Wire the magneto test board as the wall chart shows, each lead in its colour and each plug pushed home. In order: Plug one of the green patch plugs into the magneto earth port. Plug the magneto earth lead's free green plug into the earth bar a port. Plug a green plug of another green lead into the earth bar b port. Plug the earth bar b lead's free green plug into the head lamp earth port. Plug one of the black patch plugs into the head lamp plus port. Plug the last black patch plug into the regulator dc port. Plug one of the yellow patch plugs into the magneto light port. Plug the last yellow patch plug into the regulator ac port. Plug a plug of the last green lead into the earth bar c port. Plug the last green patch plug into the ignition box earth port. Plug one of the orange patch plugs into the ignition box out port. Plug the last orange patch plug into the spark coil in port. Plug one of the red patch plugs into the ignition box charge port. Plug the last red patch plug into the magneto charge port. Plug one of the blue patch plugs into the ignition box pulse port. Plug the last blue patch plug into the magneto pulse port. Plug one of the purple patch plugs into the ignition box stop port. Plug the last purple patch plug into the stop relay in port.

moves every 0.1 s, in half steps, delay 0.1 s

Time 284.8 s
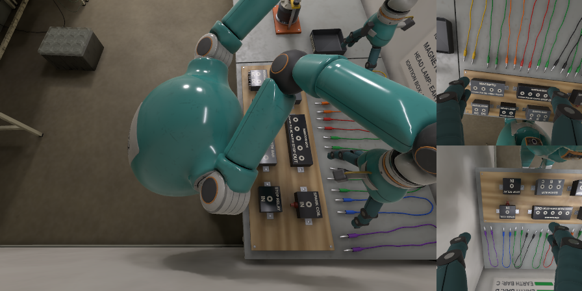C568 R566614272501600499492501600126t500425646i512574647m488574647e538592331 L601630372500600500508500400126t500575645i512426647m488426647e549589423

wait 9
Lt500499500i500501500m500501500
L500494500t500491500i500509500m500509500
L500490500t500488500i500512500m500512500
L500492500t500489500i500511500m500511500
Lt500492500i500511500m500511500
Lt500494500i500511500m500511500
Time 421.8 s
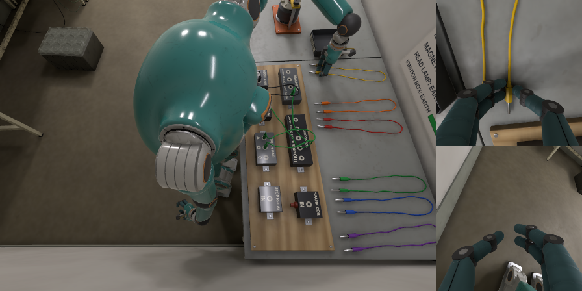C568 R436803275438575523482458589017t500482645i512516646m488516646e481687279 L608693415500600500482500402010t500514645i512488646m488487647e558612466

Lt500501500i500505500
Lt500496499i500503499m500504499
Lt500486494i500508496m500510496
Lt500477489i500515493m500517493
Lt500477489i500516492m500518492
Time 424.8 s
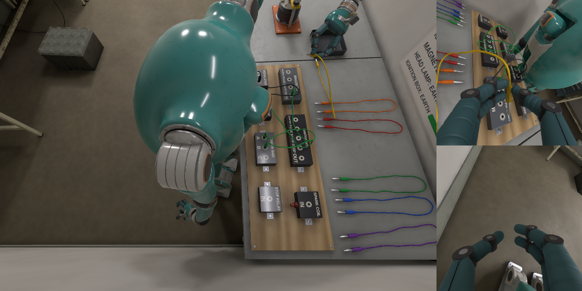C568 R436803275438575523483458589017t500482645i512516646m488516646e481687279 L582650399443544431420453536005t500512645i512491646m488489646e549611471

L467526479442518487500
L467534479444514486500
L469540480446510487500
L474542484454506490500
L478542487464504491500
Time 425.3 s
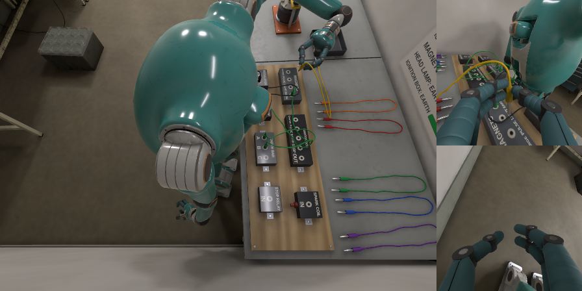C568 R436803275438575523483458589017t500482645i512516646m488516646e481687279 L574657394437515424422487561005t500512645i512491646m488489646e545628470

L483540489477502494500e491542487
L487536493489502497500
L494520496496500497500
hold
hold
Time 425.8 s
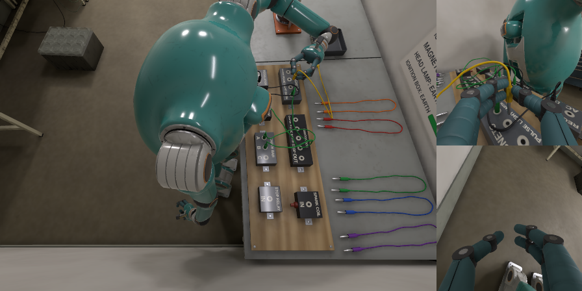C568 R436803275438575523483458589017t500482645i512516646m488516646e481687279 L570666392436503423423503564005t500512645i512491646m488489646e543639466

L504516503499500498500
L507528505
L503528501
L497520495500502500500
L495514494
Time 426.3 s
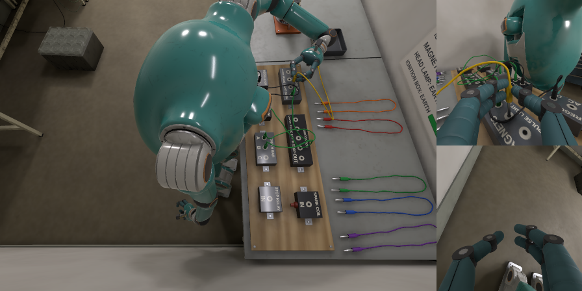C568 R436803275438575523483458589017t500482645i512516646m488516646e481687279 L571670392436503423423504564005t500512645i512491646m488489646e543643464

L495512496
L501514502
L505514506
L505514506
L502512504t500489495i500508496m500510496
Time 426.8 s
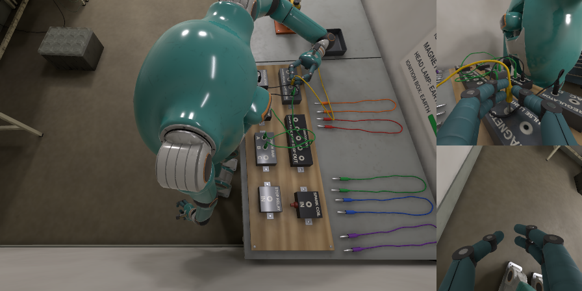C568 R436803275438575523483458589017t500482645i512516646m488516646e481687279 L570674392436503423423504564005t500512645i512491646m488489646e544644463

L498510501501500497500t500493497i500505498m500506498
Lt500496499i500503499m500504499
L496504497504500498500t500499500
L496504497505500497500
Lm500504499
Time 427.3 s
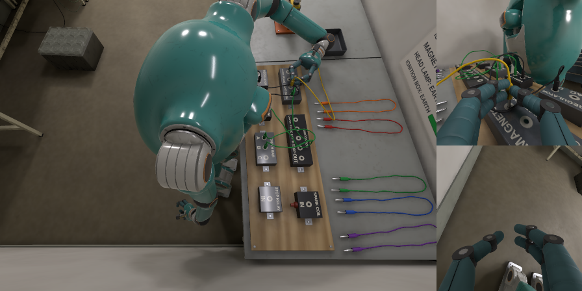C568 R436803275438575523483458589017t500482645i512516646m488516646e481687279 L571675392436504423423505564000t500509644i512493645m488490646e544645463

Li500502500
hold
hold
L495502498i500501500m500502500
L495500498t500499500i500499500m500499500
Lt500502500i500498500m500498500
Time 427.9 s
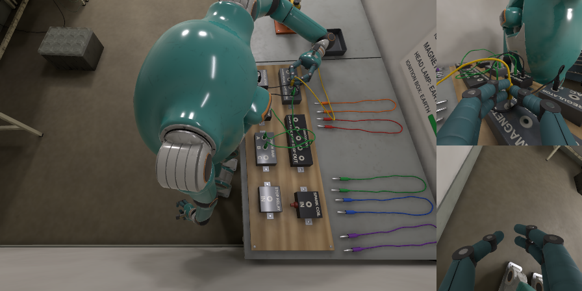C568 R436803275438575523483458589017t500482645i512516646m488516646e481687279 L571675392436506423423505564001t500509644i512493646m488490647e544644464

L495500496t500503500i500497500m500497500
Lt500505500i500495500m500496500
Lt500508501i500491501m500494500
Lt500508501i500489501m500494500
Lt500505501m500496500
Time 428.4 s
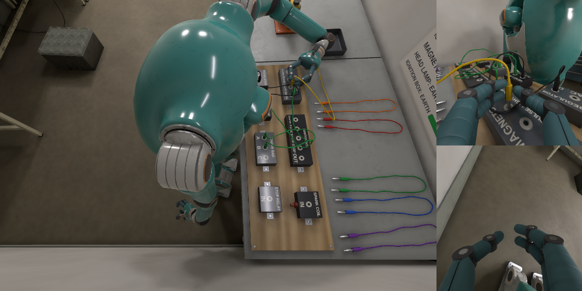C568 R436803275438575523483458589017t500482645i512516646m488516646e481687279 L570675392436506423423505564013t500516645i512487646m488484647e543644464

Li500497501
hold
L501498502t500498500i500503500m500502500
L502496499496500502500t500495499i500503499m500505499
L504494498494500505500t500499500i500502500m500502500
Lt500493497i500506498m500506498
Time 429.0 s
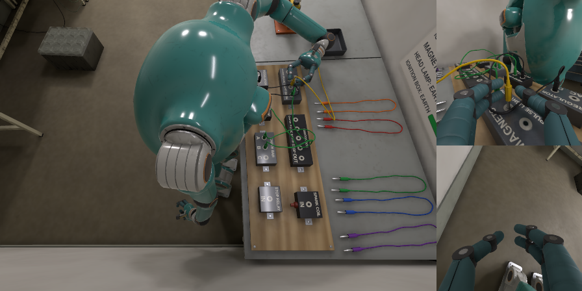C568 R436803275438575523483458589017t500482645i512516646m488516646e481687279 L570675392436505423423505564017t500517645i512483646m488483647e543644463

Lt500501500i500500501m500499500
Lt500502501
Lt500499502i500503501m500503501
Li500505500m500503501
Lt500496500i500506499m500504500
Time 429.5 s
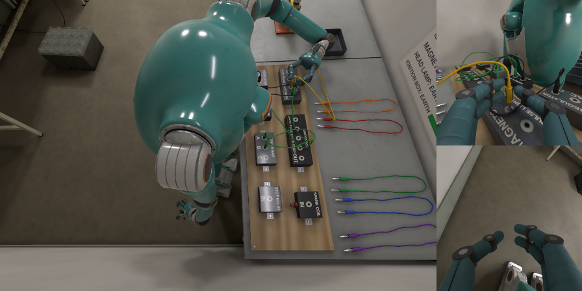C568 R436803275438575523483458589017t500482645i512516646m488516646e481687279 L571674392436502423423505564012t500515645i512486647m488486647e544645463

Lt500495500i500506500m500505500
Lt500499500i500505500m500501500
Lt500496498i500502499m500503499
Lt500487494i500509496m500510496
Lt500491497i500505498m500507498
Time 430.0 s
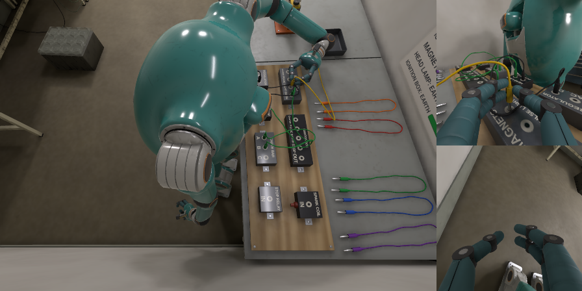C568 R436803275438575523483458589017t500482645i512516646m488516646e481687279 L571674392436502423423505564006t500513646i512491647m488488647e544645463

Lt500493498m500506498
hold
hold
hold
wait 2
L497498499502500495500
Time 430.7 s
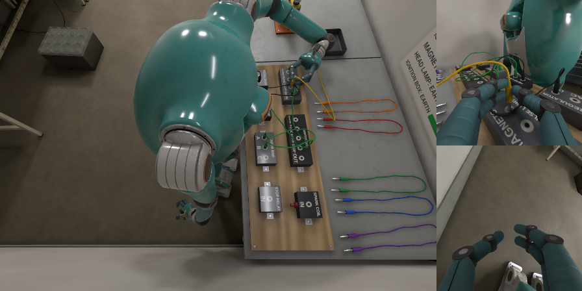C568 R436803275438575523483458589017t500482645i512516646m488516646e481687279 L571674392436502423423505564005t500512646i512491647m488489647e544645463

L495496498503500492500
L497498499501500493500
L497500499501500497500
hold
L497504499
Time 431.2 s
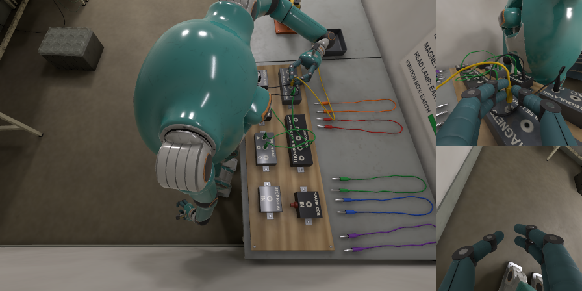C568 R436803275438575523483458589017t500482645i512516646m488516646e481687279 L570674392436506423424507564005t500512646i512491647m488489647e543644464

hold
L497504499
L497506499
hold
L496508497
